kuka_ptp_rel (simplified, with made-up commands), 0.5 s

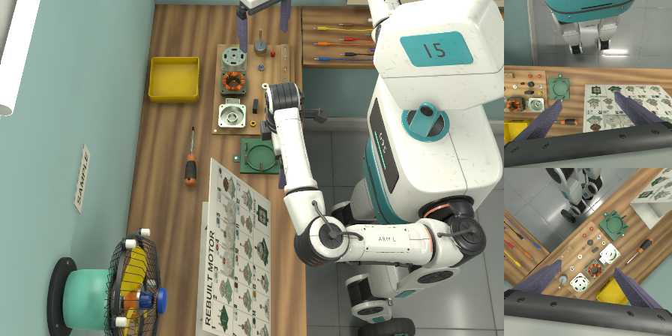R joints 33 95 -14 106 -72 103 -101, 343 -455 253, 3 15 -99, 88 47 10, 128. L joints 109 3 -82 89 -71 99 -91, 369 -57 283, 0 0 -100, 0 100 0, 128. Torso joints 371. Base. Camera 526 628 1578, -6 -46 -89, -99 14 -1

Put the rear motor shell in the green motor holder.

R: PTP_REL {A1 20.21, A2 -11.43, A3 -24.50, A4 -0.61, A5 -8.46, A6 -1.05, A7 25.07}
L: PTP_REL {A1 0.21, A2 0.05, A3 -0.23, A4 0.00, A5 0.21, A6 -0.20, A7 -0.09}
